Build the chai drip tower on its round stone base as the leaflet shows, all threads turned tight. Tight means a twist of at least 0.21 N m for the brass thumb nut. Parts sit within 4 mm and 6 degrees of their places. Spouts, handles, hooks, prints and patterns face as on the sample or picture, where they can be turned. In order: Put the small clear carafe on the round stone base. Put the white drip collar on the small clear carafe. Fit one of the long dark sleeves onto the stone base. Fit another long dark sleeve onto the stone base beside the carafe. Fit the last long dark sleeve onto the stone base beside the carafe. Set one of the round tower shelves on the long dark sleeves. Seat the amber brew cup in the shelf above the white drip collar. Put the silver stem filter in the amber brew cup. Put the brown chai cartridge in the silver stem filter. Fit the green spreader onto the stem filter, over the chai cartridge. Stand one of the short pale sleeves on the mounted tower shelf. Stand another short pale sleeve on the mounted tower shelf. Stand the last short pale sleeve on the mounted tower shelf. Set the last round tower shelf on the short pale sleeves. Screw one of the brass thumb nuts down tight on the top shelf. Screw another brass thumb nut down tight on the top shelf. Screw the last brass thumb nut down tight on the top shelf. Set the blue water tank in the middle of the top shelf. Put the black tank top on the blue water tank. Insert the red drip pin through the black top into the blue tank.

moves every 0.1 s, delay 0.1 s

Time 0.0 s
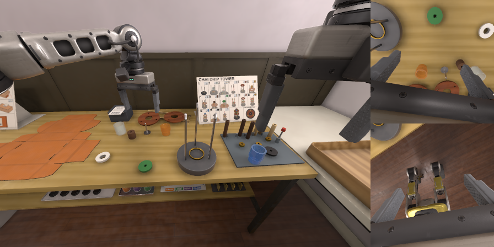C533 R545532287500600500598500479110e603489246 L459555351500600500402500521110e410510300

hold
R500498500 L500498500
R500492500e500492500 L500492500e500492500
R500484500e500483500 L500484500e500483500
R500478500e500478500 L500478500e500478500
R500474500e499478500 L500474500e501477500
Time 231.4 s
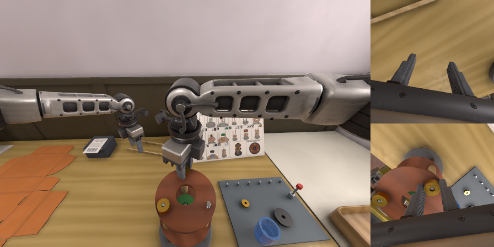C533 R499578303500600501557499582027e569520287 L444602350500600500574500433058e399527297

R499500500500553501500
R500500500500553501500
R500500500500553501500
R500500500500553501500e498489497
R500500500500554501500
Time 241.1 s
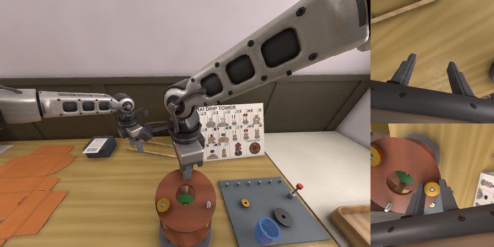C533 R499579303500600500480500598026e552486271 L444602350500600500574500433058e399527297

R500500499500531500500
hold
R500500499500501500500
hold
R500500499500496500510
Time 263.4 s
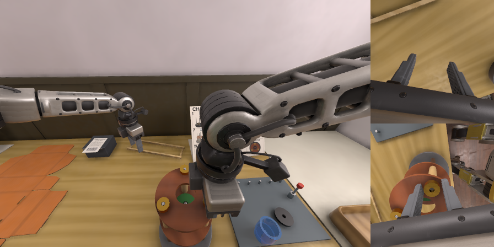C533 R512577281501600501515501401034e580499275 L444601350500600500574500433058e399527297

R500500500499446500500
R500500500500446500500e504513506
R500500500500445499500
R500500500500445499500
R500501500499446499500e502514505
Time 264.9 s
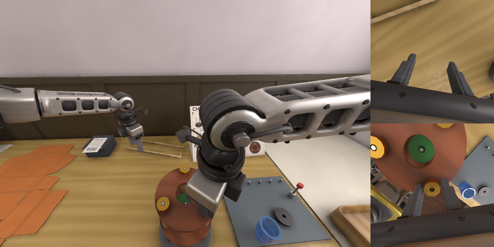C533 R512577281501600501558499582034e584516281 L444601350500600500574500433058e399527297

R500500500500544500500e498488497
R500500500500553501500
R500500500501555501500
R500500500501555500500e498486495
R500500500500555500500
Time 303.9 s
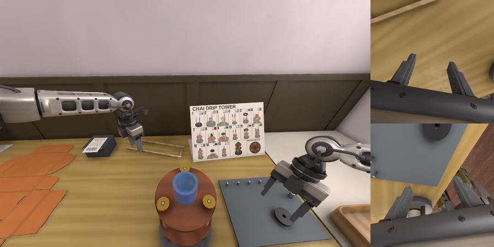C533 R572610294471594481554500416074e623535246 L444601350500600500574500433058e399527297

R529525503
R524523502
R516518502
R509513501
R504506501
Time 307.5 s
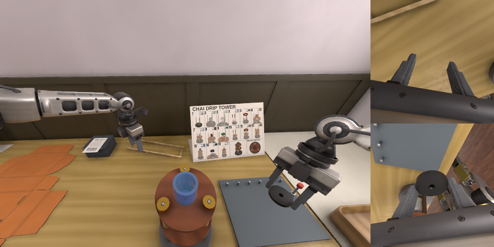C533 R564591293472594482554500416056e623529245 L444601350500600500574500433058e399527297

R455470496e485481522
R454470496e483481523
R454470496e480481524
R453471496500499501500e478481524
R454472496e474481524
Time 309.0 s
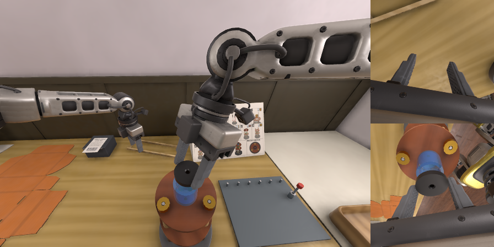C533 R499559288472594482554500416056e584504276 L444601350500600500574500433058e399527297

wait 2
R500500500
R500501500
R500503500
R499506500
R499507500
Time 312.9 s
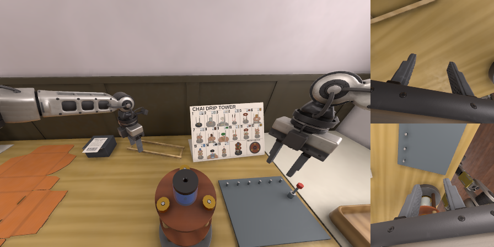C533 R567576304489599492554500416041e617517252 L444601350500600500574500433058e399527297

R545517511503500496500
R543518510502500497500
R540519510502500497500
R537521509502500496500
R534522508502500497500
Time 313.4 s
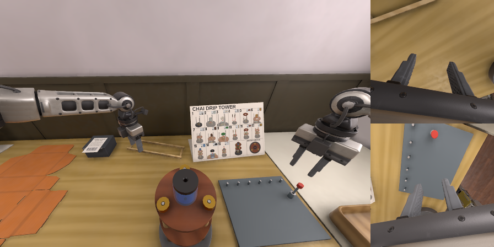C533 R591585310495600497554500416036e621523246 L444601350500600500574500433058e399527297

R531524507502500497500
R526526506e501506500
R521527506501501498500
R515528504
R510527503501500499500
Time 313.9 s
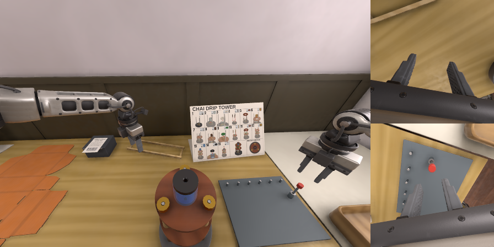C533 R606600313499600499554500416036e622528245 L444601350500600500574500433058e399527297

R505521502
R501515500
R500508500
hold
hold
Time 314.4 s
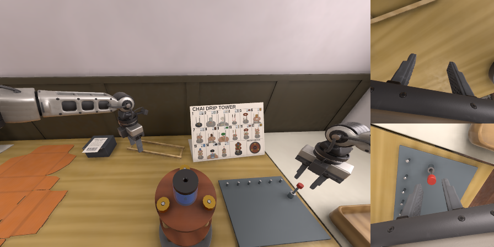C533 R608608314500600500554500416036e622532247 L444601350500600500574500433058e399527297

hold
R501503500
R501508501
R501514501
R500516501
R500513500
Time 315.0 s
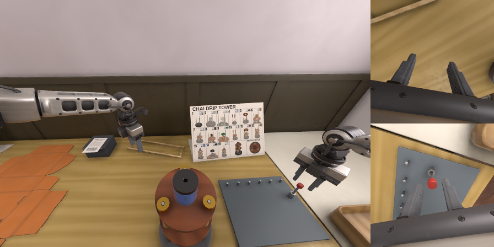C533 R608613314500600500554500416036e622533248 L444601350500600500574500433058e399527297

R500509500
hold
hold
R500500500500500500474
hold
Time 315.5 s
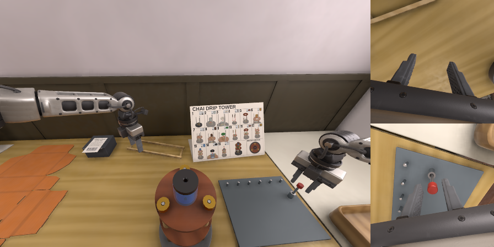C533 R608616314500600500554500416033e621535248 L444601350500600500574500433058e399527297

hold
hold
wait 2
R500494500
R500487500
R499476500
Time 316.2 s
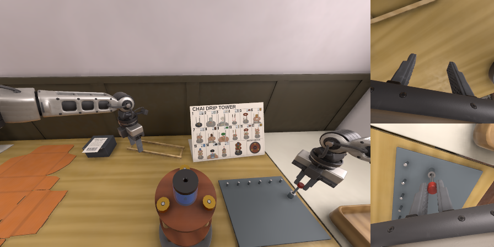C533 R608614314500600500554500416017e621535248 L444601350500600500574500433058e399527297

R499466499
R499457499e502482491
R496451499
R487449497
R478452494
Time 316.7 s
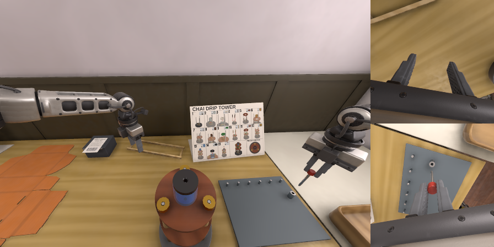C533 R606592314500600500554500416017e622527245 L444601350500600500574500433058e399527297

R469457492
R463461491
R458466490e493482505
R455470490e491481508
R453474489e490482510
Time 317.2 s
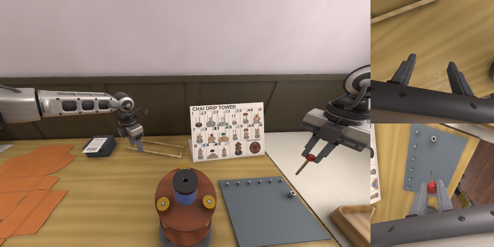C533 R587570309500600500554500416017e621518244 L444601350500600500574500433058e399527297

R451477488e488483512
R450479488e486483514
R450480488500499501500e483482516
R450481488e481481517
R449483488e477481518
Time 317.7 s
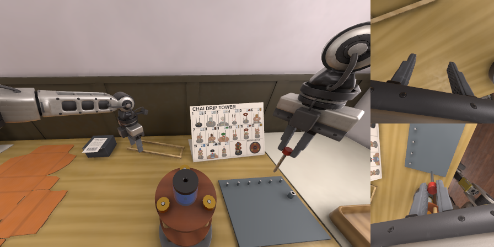C533 R560558302500600500555500416017e613508252 L444601350500600500574500433058e399527297

R449483488e474480518
R450483488499500501500e472480517
R452483489
R453484489500500501500
R455485489
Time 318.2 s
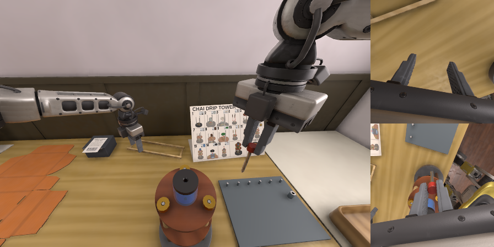C533 R532548296500600499555500416017e598497261 L444601350500600500574500433058e399527297

R457487489
R459488490e467485508
R461489491e468486505
R463490492500500501500e470489505
R467493492
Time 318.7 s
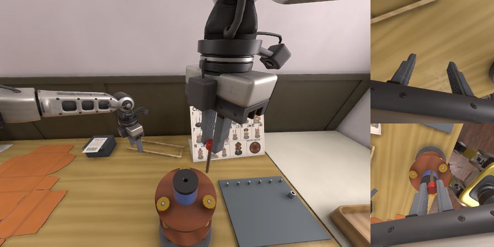C533 R509541290499600499555500416017e580489267 L444601350500600500574500433058e399527297

R476497494
R485501497
R493501498
hold
hold
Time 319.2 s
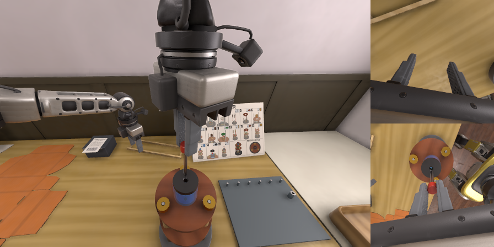C533 R500541287499600499554500416017e570487269 L444601350500600500574500433058e399527297

hold
R501504502499500500500
R501509503498500500500
R500511503498500500500
R500511501
R500511500
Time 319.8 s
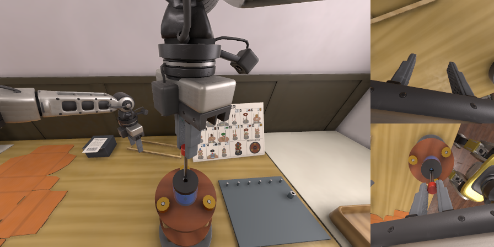C533 R500544288498600497555498416017e570488270 L444601350500600500574500433058e399527297

R501512500
R500518500
R500525500
R500529500e499507506
R500529500e498506505
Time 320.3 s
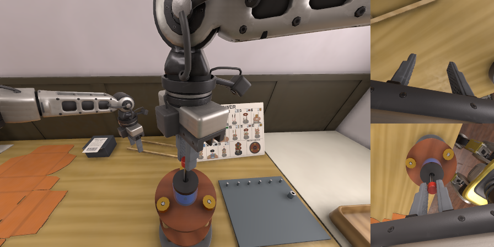C533 R500553288499600497555498416017e570492273 L444601350500600500574500433058e399527297

R500522500
R500515500
R500509500
R500506500
R500503500
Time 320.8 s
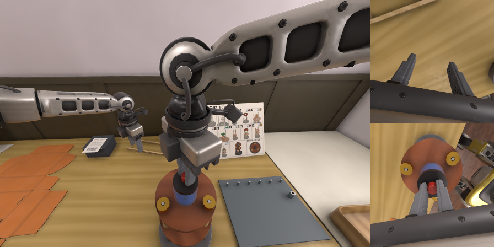C533 R500564288499600497555498416017e570494275 L444601350500600500574500433058e399527297

hold
hold
R501501500500500500510
R501501500500500500508
R500500500
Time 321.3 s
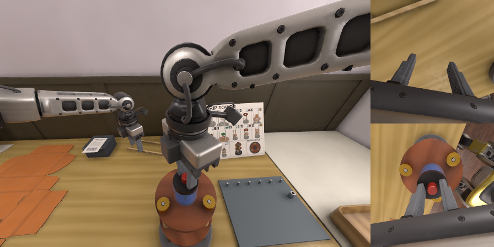C533 R500565288499600497555498416027e570495276 L444601350500600500574500433058e399527297

hold
hold
hold
R500495500
R500490500
R503485500
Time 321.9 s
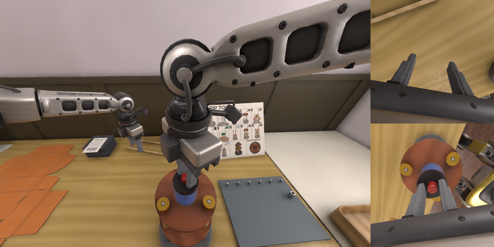C533 R500563288499600497555498416025e570494275 L444601350500600500574500433058e399527297

R509483499500500500504
R522484498
R535486497500500500520
R544489496e540500480
R548492495499500500520e542503477
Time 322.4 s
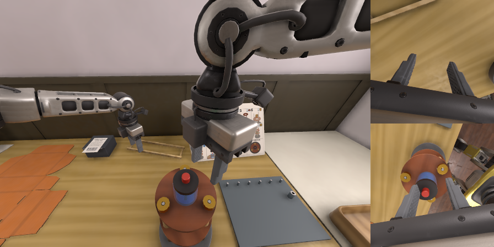C533 R512555287498600498554499416049e579493271 L444601350500600500574500433058e399527297

R549494494e543507475
R549495495500500499500
R544498496
R536501496
R523504498
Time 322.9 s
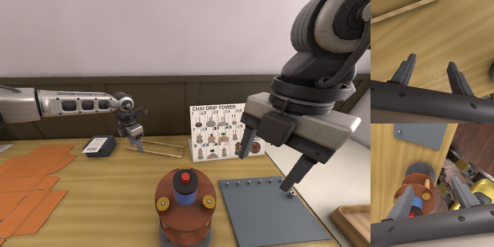C533 R537552285498600497554499416069e602497257 L444601350500600500574500433058e399527297

R512506499
hold
hold
R500500500
hold
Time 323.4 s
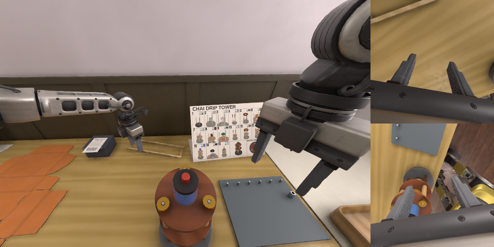C533 R542554284499600497554498416069e607500254 L444601350500600500574500433058e399527297

hold
hold
hold
hold
hold
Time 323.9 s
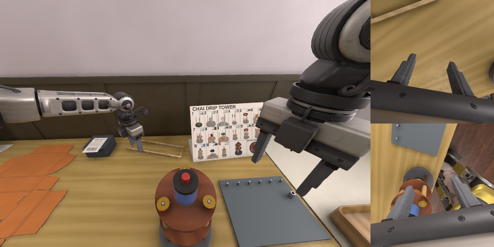C533 R542554284499600497554498416069e607500253 L444601350500600500574500433058e399527297

done
